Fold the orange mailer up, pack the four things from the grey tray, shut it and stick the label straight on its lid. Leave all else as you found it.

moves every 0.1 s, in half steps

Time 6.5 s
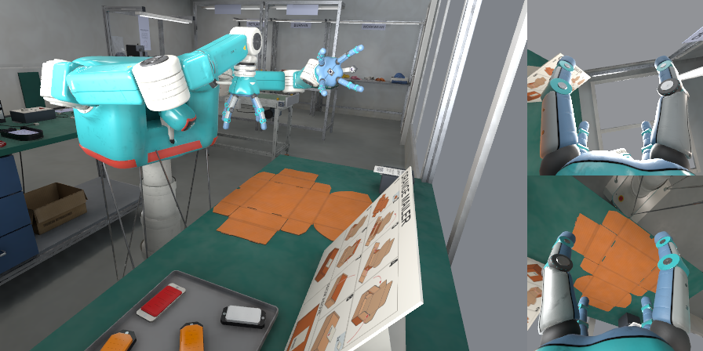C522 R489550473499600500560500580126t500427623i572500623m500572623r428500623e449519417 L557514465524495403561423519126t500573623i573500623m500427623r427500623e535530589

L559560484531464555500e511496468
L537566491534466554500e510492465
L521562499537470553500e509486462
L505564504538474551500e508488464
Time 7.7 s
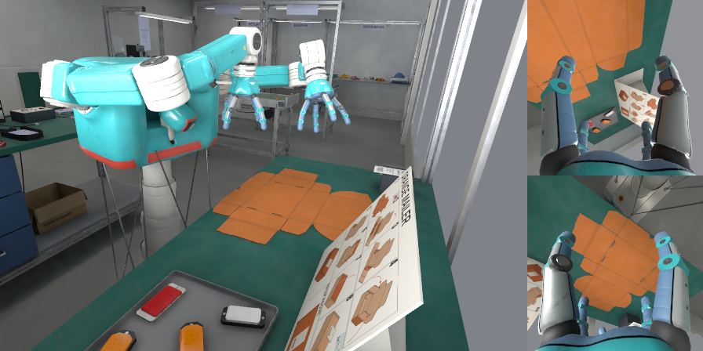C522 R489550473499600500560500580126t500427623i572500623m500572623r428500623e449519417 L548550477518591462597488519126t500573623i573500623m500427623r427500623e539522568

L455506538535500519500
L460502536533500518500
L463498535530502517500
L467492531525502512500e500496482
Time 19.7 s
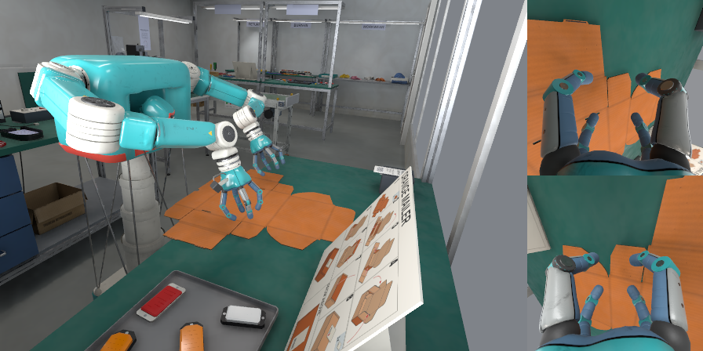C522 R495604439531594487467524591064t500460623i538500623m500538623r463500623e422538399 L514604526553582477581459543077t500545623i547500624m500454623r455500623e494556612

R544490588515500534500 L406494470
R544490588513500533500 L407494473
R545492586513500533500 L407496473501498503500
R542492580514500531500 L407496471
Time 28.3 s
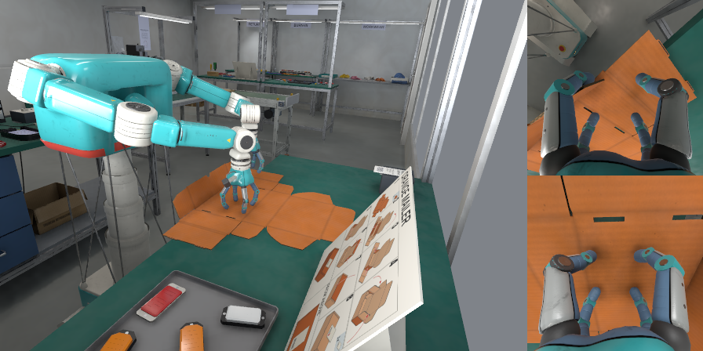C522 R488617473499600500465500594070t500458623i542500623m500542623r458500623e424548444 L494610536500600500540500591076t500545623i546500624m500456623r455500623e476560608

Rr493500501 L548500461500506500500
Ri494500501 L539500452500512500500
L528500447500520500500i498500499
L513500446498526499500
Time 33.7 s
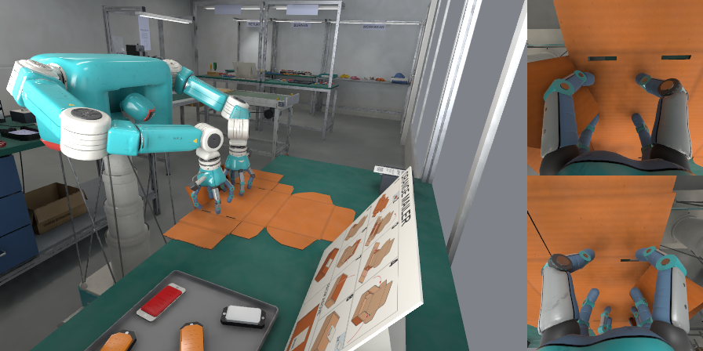C522 R469612463506599512465490593075t500456623i545500623m500543623r455500623e408547415 L484617506500600501593499536076t500545623i545500623m500455623r454500623e476560577

hold
Lr497500501
Rm500502499
R503500499
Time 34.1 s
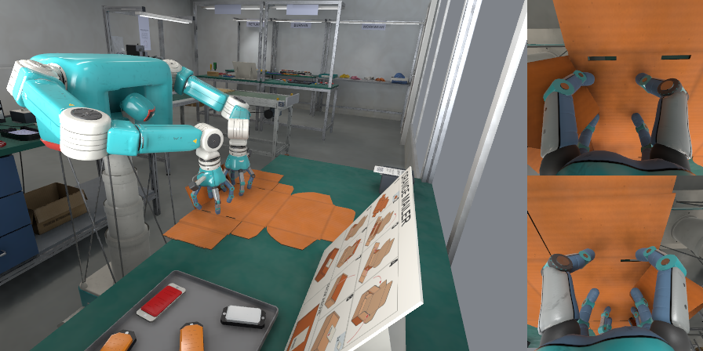C522 R469612463506599512465490593075t500456623i545500623m500544623r455500623e408547415 L484617506500600501593499536076t500545623i545500623m500455623r454500623e476560578

hold
Lr498500501
Lt500500499
Rm500501501 Li499500501
R503490493t500505500i495500500m500495501r505500500
R508476479497500501500
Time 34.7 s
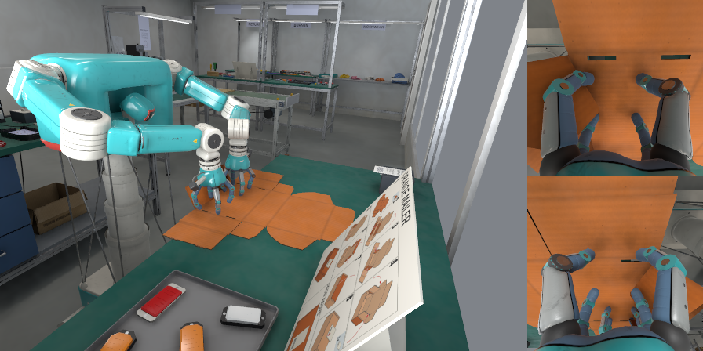C522 R469612463506599512465490593076t500456623i545500623m500545623r455500623e408547415 L484617505500600501593499536076t500545623i546500623m500455623r454500623e476560578

R509454467t500505500i495500500m500495500r505500500 Lt500500501
R507432461499500497500t500501500i499500500m500499500r501500500 Li498500502
R504420455503502490500t500507499i490500498m500490498r510500498 Lr498500501
R501414452510502485500t500513497i481500495m500481495r519500495 Lr499500500
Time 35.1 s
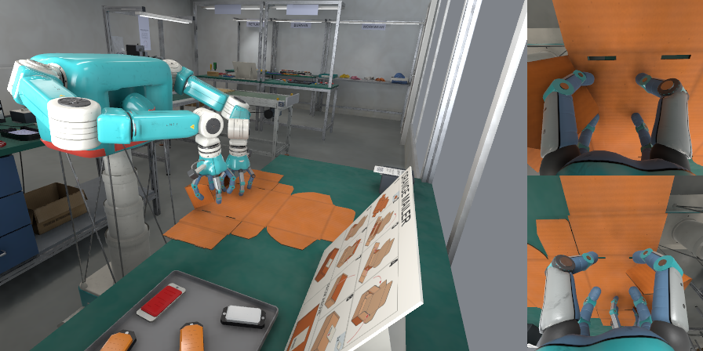C522 R471598454509599512465492593064t500462623i539500623m500539623r461500623e405540410 L484617506500600501593500536076t500545623i545500623m500455623r454500623e476560578

R504424440518504477500t500517495i476500493m500476493r524500493 L500518504497500496500
R514442425526508475500t500496501i505500502m500506502r495500502 L497518505493500488500
R520464425530514479500i513500504 L497518505491498482500i498500502
R522480440536524489500m500515504 L497518505489498481500
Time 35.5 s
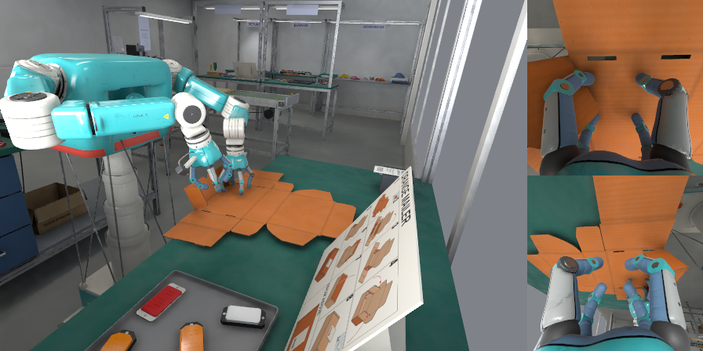C522 R473585441525593525468483593044t500470621i527500621m500527621r473500621e392538399 L484617506506600498593495536076t500545623i545500623m500455623r454500623e476560580

R521494457538528498500 L499518506489500481500
R518502467538530505500 L499518506489498481500r500500501
R517506475538530509500e494518499 L500518504489498481500i497500501
R516506476538530509500 L502520505489498481500t500499499r501500500
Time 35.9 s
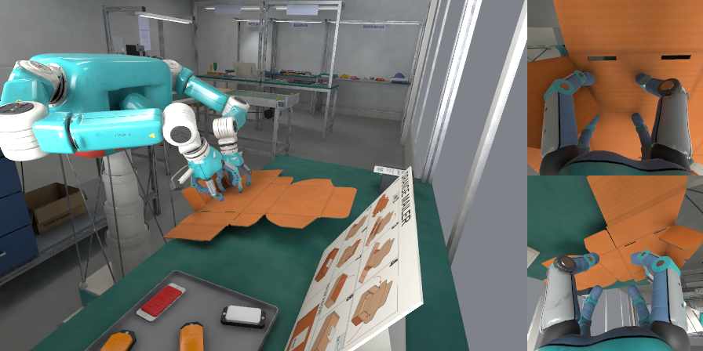C522 R477584432534582546490454588061t500463623i537500623m500537623r463500623e388543398 L483616506522597491591482536076t500545623i545500623m500455623r454500623e476561583

R515508478537532511500 L502520505489498481500r501500500
R514510480537532511500 L503520504489498481500
R514510480537530511500 L503520504490498484500t500501501r502500501
R514510480537530511500 L505520503t500501501i497500502
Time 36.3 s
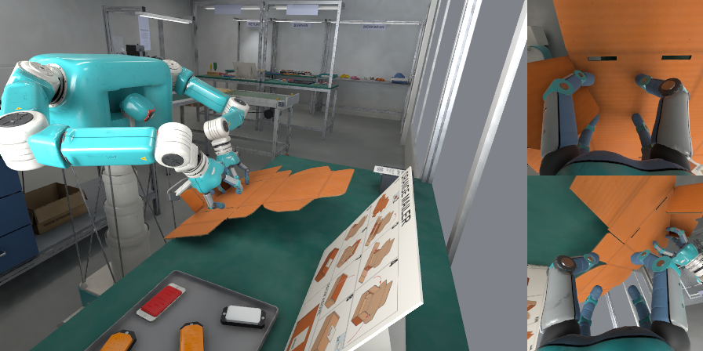C522 R480586428540570559515431571061t500463623i537500623m500537623r463500623e387548399 L482616506535592485588472538076t500544623i545500623m500455623r454500623e476563586

R516510481537530511500 Lr503500501
R516510481536530513500
R516510481536530513500
R515512483537530511500 Lt500501500r504500500
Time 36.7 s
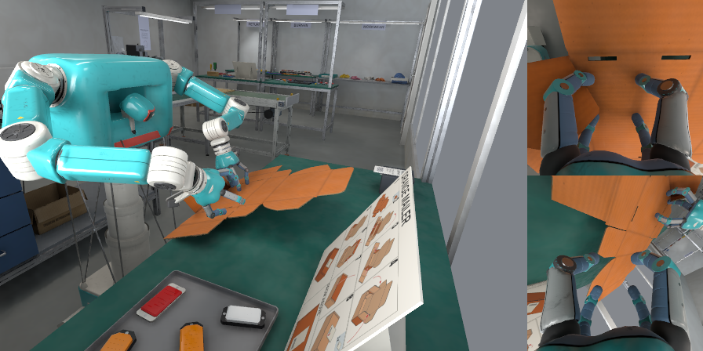C522 R483588424549556566535417544061t500463623i537500623m500537623r463500623e386554400 L482616506536592485588472538076t500544623i545500623m500455623r454500623e476563586

R513516482537530511500
R514518485537530511500
R518530491535528510500
R520550501529524509500 Lr505500500
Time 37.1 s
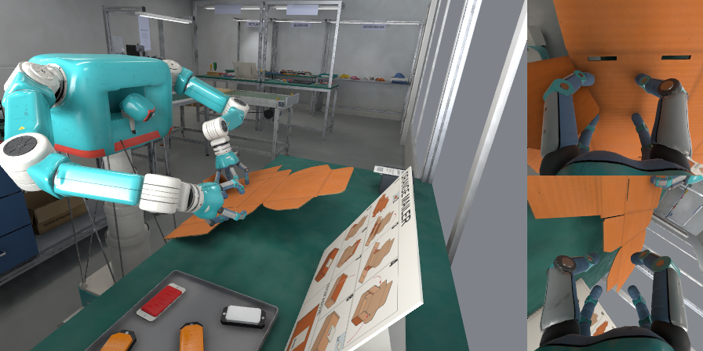C522 R487592421561542568548413510061t500463623i537500623m500537623r463500623e385561403 L482616506536592485588472538076t500544623i545500623m500455623r454500623e476563586

R518558509519516507500e508534524
R515554516510508503500e512524521
R509540513 Lr506500500
R504518506
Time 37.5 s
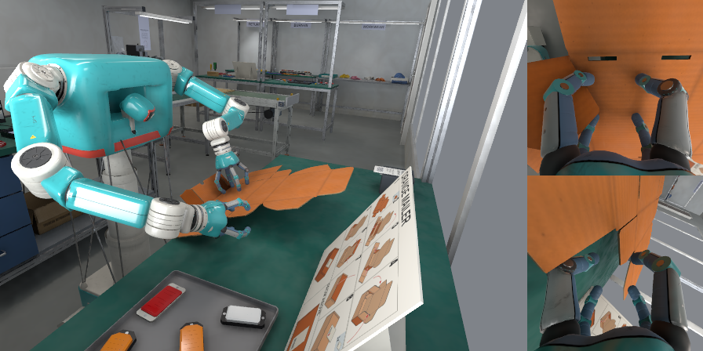C522 R489603423565537566551414498061t500463623i537500623m500537623r463500623e388567407 L482616506536592485588472538076t500544623i545500623m500455623r454500623e476563586

R502504501 Lt500502500
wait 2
Lr506500500
Lm500501500
R503500499 Li497500503
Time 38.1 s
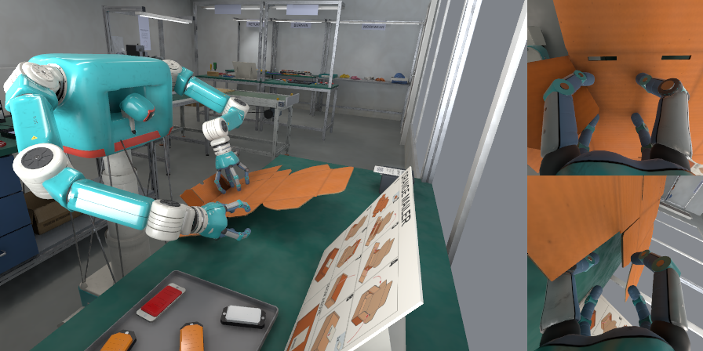C522 R489604424565537566551414498061t500463623i537500623m500537623r463500623e388567408 L482616506536592485588472538077t500545623i545500623m500455623r455500623e476563586

hold
R503500499
Li497500502m500499500
hold
R504500502t500504500i496500500m500496500r505500500 Lt500500499
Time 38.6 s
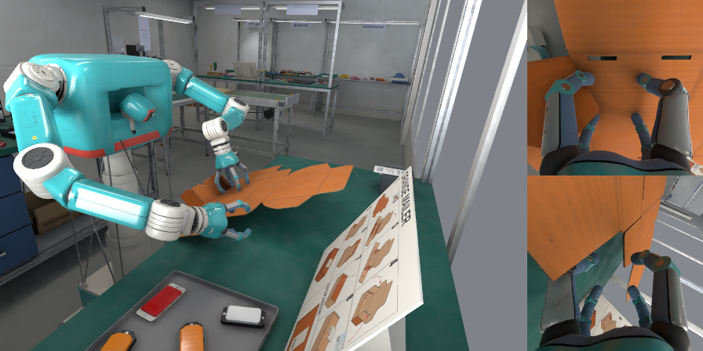C522 R490604423565537566551414498061t500463623i537500623m500537623r463500623e388567408 L482616506536592485588472538077t500546623i545500624m500455623r455500623e476563586

R508500515t500505500i495500500m500495500
R513500528t500505500i495500500m500495500r506500500 Lt500499500i497500501
R515500534t500505500i495500500m500495500r506500500
R515502534t500505500i495500500m500495500r506500500 Lr506500501
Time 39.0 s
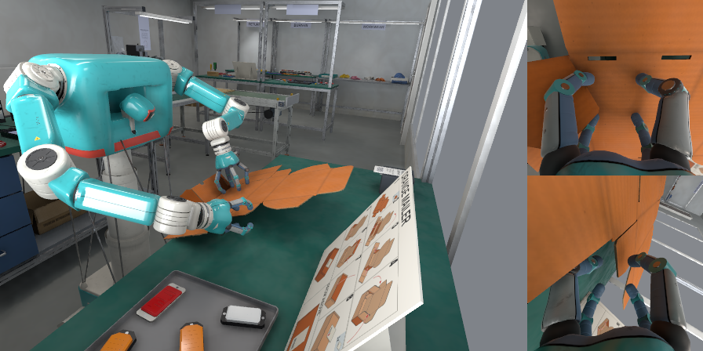C522 R492604428565537566551414498050t500468623i532500623m500532623r469500623e389568409 L482616506536592485588472538077t500545623i545500623m500455623r455500623e476563586

R509502531t500505500i495500500m500495500r506500500 Li496500501
R503504526t500505500i495500500m500495500r506500500
R501502516t500505500i495500500m500495500r506500500
Rt500505500i495500500m500495500r506500500 Lr506500500
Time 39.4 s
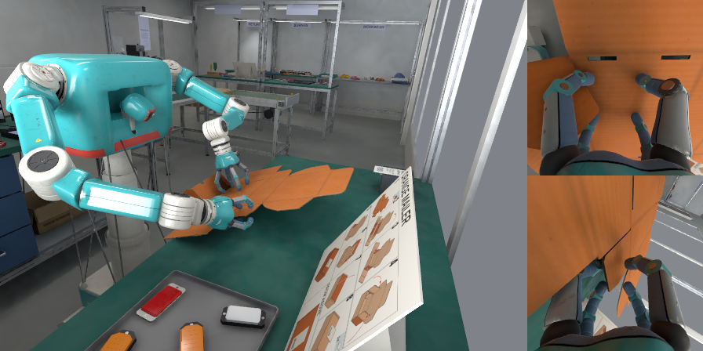C522 R493604434565537566551414498037t500475623i526500623m500526623r476500624e388569410 L482616506536592485588472538076t500545623i545500623m500455623r455500623e476563586

Rt500505500i495500500m500495500r506500500 Lm500501500
Rt500505500i495500500m500495500r506500500
Rt500505500i495500500m500495500r506500500
Rt500505500i495500500m500495500r506500500
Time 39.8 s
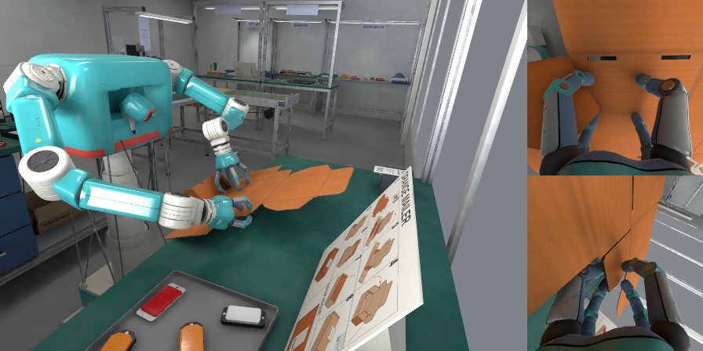C522 R492604434565537566551414498025t500482623i520500623m500520623r483500624e388569410 L482616506536592485588472538076t500545623i545500623m500455623r455500623e476563586

Rt500505500i495500500m500495500r506500499
Rt500505500i494500500m500494500r506500499
Rt500505500i494500500m500494500r506500500
Rt500505500i494500500m500494500r505500500 Li495500502
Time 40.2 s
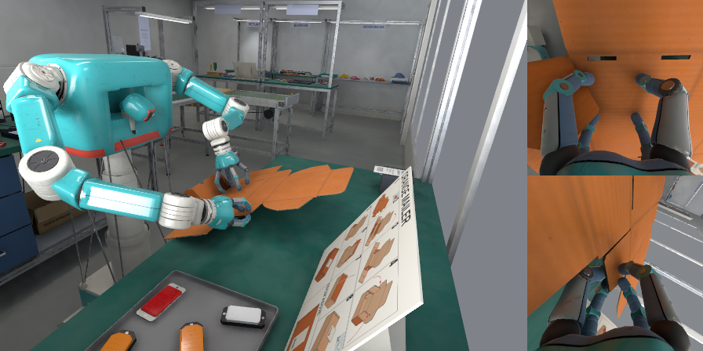C522 R493604434565537566551414498013t500487623i515500624m500514624r489500624e388569410 L482616506536592485588472538076t500545623i545500623m500455623r455500623e476563586

Rt500505500m500494500r505500500
R503502499498498499500t500500499i499500499m500494499r501500499 L508520502499500502500r506500499
R503508499491494491500t500505497i490500495m500492495r509500495 L511520501503500512500
R503514499482488482500t500514491i476500485m500479486r523500485 L512520499508498521500
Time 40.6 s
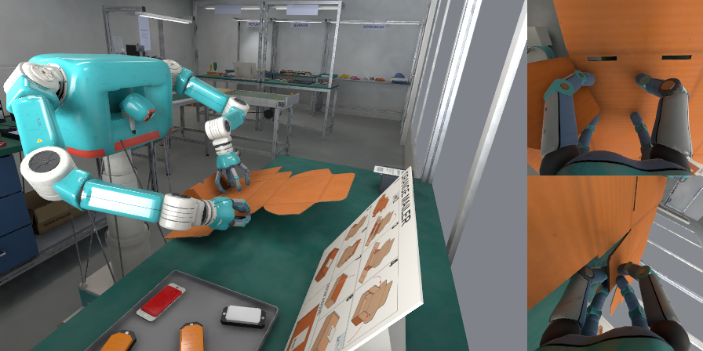C522 R493605434564537567547412504005t500490622i513500624m500509622r490500624e389570410 L483616506530595488590477537075t500544623i545500623m500456623r458500623e476562585

R503518499479484479500t500522485i466500474m500470475r533500473 L512520499509498527500r504500500
R501516498478482481500t500522483i464500469m500470474r536500467 L511520501509500528500r502500500
R496514498475482483500t500520485i464500470m500471475r536500468 L509520500506500520500m500499500r501500501
R495510496472480484500r534500470 L506520501501500512500r499500501
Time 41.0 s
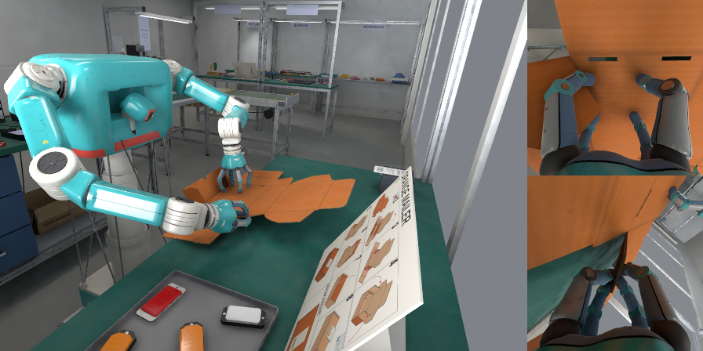C522 R493607435562538569534408520000t500494620i513500624m500507621r491500623e391571413 L483617506513599496593489536076t500545623i544500623m500456623r459500623e476561581

R495508497469478485500t500519486i464500469 L504518500500500509500
R495508497468478487500m500472476 L504520500500500509500i497500502r498500500
R493508497468478487500 L504520500500498509500r497500500
R493508497467478486500 L504518500500498509500i498500502
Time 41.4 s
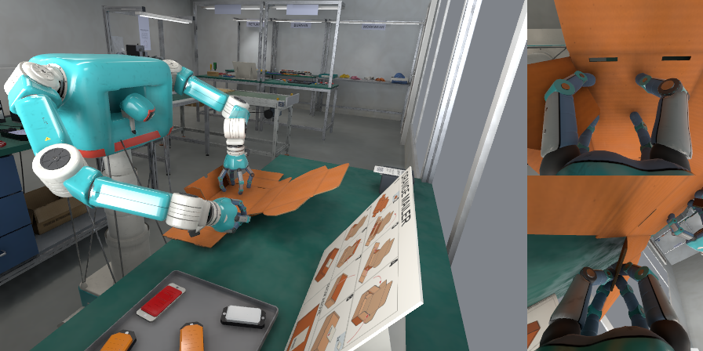C522 R492608436555545570518412543000t500494621i513500624m500507621r491500623e393569413 L484617506504600500593496536076t500545623i544500623m500455623r457500623e476560579

R493508497467478486500e504482491 L504518500501500507500r497500500
R493508497467478486500i463500467m500472477e501480489 L502518501499500506500m500501500
R488502501463480489500 Li499500502r499500500
R481500507459482494500t500521484i464500469m500471474 L501518503
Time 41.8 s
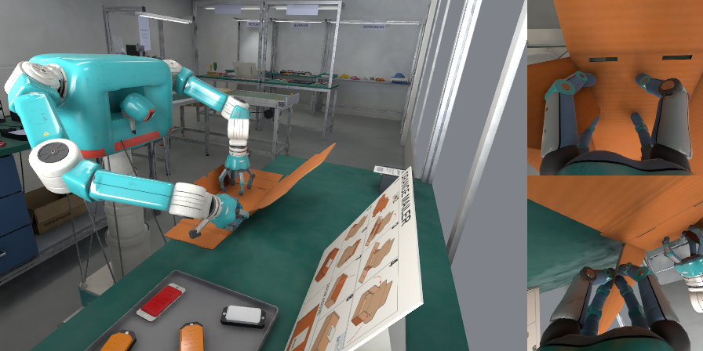C522 R490608437550554568505420560000t500493621i512500624m500507621r491500623e394565411 L484617506500600501593500536076t500545623i543500623m500455623r456500623e476560577

R476498508458484495500
R475500510461486499500 Li500500502
R477500516463498507500i466500471
R476500517470512517500 Lr499500501
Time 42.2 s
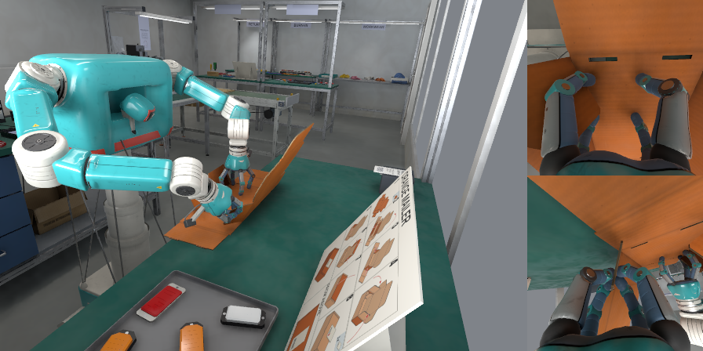C522 R485606439545569556500437578000t500493621i510500623m500507621r491500623e390559405 L484617506500600501593500536076t500545623i544500623m500456623r456500623e476560577

R477500520477522520500
R480502519482526520500t500521483i469500473 Li501500502r498500501
R484504519485528522500
R487504518487530523500
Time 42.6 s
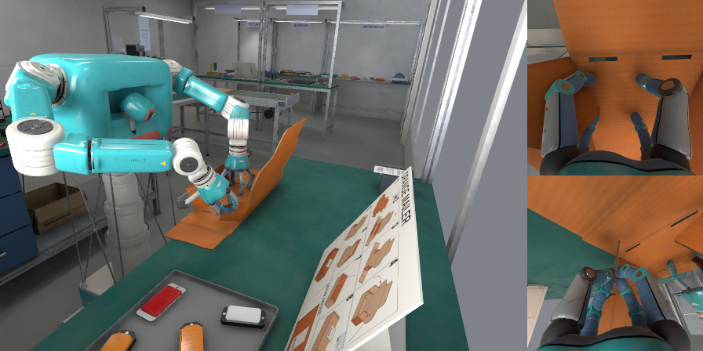C522 R482605443544582536526450583000t500493621i508500623m500507621r492500623e390551402 L484617506500600501593499536076t500545623i544500623m500456623r456500623e476560578

R489504519488532521500
R489506519488532521500 Lr497500500
R491506518490532522500i471500475m499470475 Li502500501
R492508516490532520500
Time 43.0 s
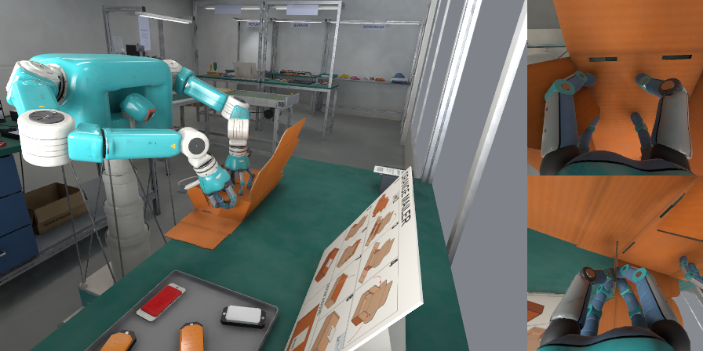C522 R481604447540589520550460577001t500493621i508500622m500507621r492500622e395547404 L484617506500600501593499536076t500545623i544500623m500456623r456500623e476560578

R492508516490534520500e533484520
R494508517490534522500i472500476m499470474 Li502500502r496500501
R497510516492534521500m499470474
R498512514494534522500m499470474r533500471 Li503500502
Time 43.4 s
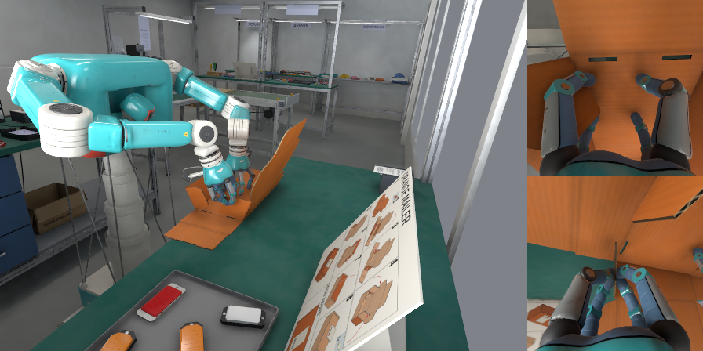C522 R481603450534594508569469566001t500493621i508500622m500507621r492500622e402544408 L484617506500600501593499536076t500545623i544500623m500456623r456500623e476560578

R499512515494534522500t499521483m498470474
R502512514494536522500t499521483i473500477m498470474
R502514514495536520500t499521483m498470473
R501516512495534520500t499521483m498470474r533500472 Li504500502
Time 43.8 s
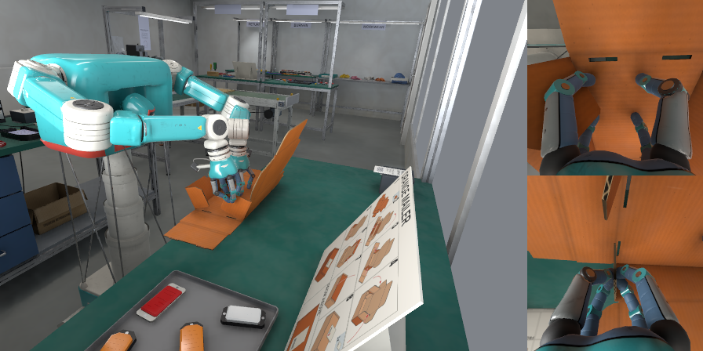C522 R482603454522598496588482545001t500493621i507500622m500508621r492500622e410543416 L484617506500600501593499536076t500545623i544500623m500456623r456500623e476560578

R499516506498522514500t499521483i473500478m498469474 Lr495500500
Rt499521483m498469473
Rt499521483m498469473 Li505500502
Rt499521483m498469473
Rt499521483m497469473
Rt499522483i474500479m497469473 Li506500502
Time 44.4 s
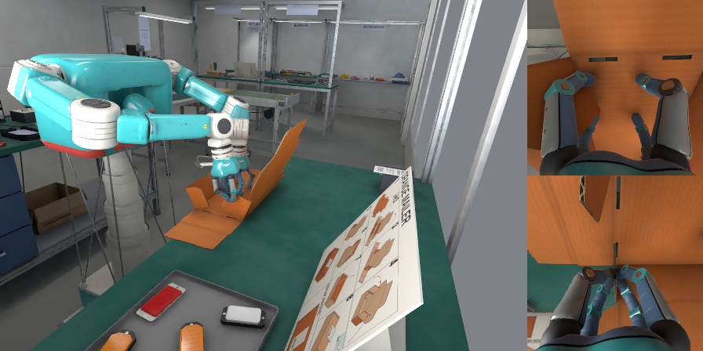C522 R482603454519598495591485540001t500493621i507500622m500508621r492500622e412542419 L484617506500600501593499536076t500545623i544500623m500456623r454500623e476560578

Rt499522483m497469473 Lr497500501
Rt499522483m497469473 Lr498500501
Rt499522483m497469473
R495516496t499522482m497469472 Lt500495500i497500501m500505500r503500500
R498520495t499522482m497469472 Lt500488500i488500501m500512500r512500500
R498522495t499522482i475501480m497469472 L503514504t500488500i488500500m500512500
Rt499522482i475501480m497469472 L505498503t500489500i488500500m500512500r512500500
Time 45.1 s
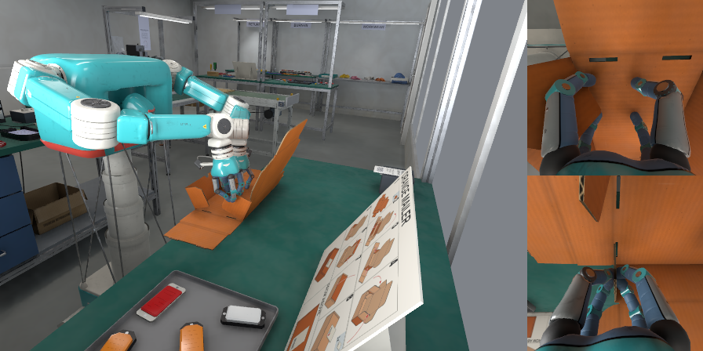C522 R483603454519598494591485540001t500493621i507500622m500508621r492500622e412543419 L484617506500600501593499536058t500535623i542500623m500464623r459500623e476560578

Rt500521484i470500472m500470474r533500471 L512478503t500495500i488500500m500505500r512500500
L517444502497496501500t500496500i495500500m500504500r506500500
L519420502497492501500i495500500r505500500
L522406506494484504500t500493498i491500497m500510497r509500497
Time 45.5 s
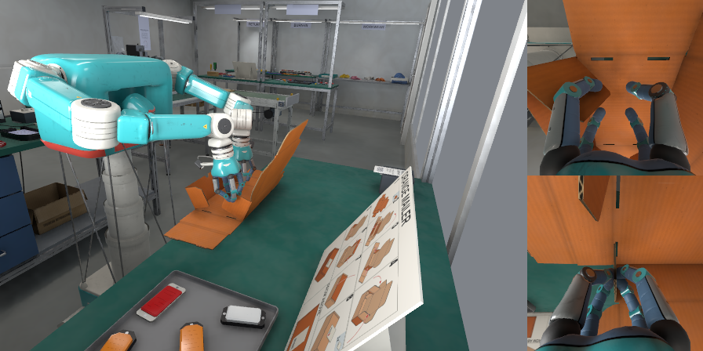C522 R483603454519598495591485539001t500493621i507500622m500508621r492500622e412542419 L486607507500600499592500538045t500529623i532500623m500470623r469500623e478555579

L525404512490474506500t500485495i478500492m500522492r521500492
L533420525486462511500t500501500i499500500m500499500r500500501e515470543
L536444535482452514500t500506502r494500502
L537468544483446516500i510500504m500488504
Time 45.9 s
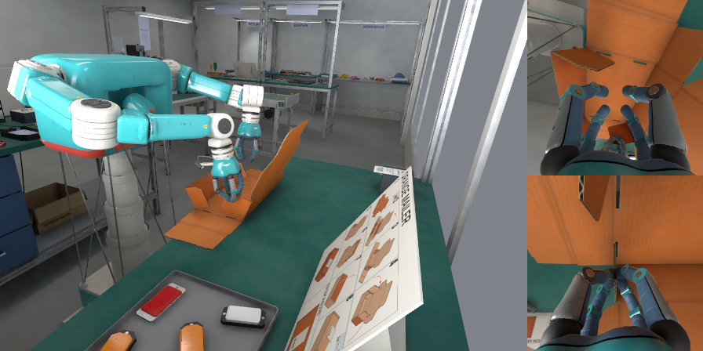C522 R483603454519598495591485539001t500493621i507500622m500508621r492500622e412542419 L493589511495599488578512562034t500525622i524500621m500477621r476500622e481549588

L537486549482446518500r495500501
L537496549482446518500
L537498549484446519500
L537500547484446519500
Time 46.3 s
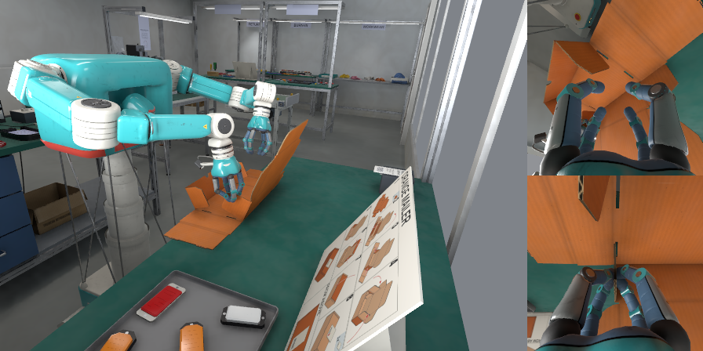C522 R483603454519598495591485539001t500493621i507500622m500508621r492500622e412542419 L499588521490596473548528583043t500528623i528500623m500472623r472500623e480553603

L539504543483446521500
L542514533487448527500
L548524521489452532500
L553538505491456538500
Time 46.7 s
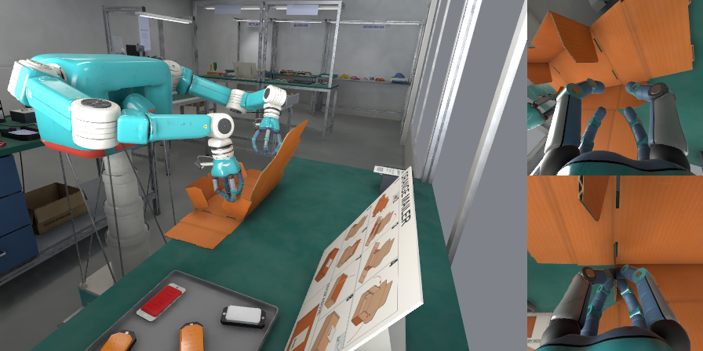C522 R483603454519598495591485539001t500493621i507500622m500508621r492500622e412542419 L509590529486589456500544590043t500528623i528500623m500471623r472500623e477557611

L557548496494458541500
L558552490494460544500
L557550487494462541500
L552546489493466537500
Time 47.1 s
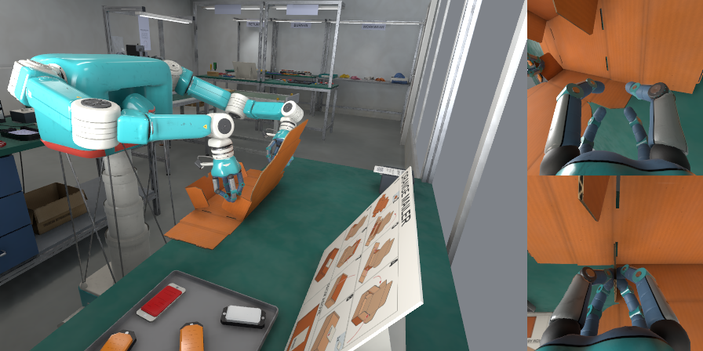C522 R483603454519598495591485539001t500493621i507500622m500508621r492500622e412542419 L520600528475581447463542583043t500528623i529500623m500471623r472500623e477560600

L541538493497472530500
L523522498498484517500
hold
L502500501
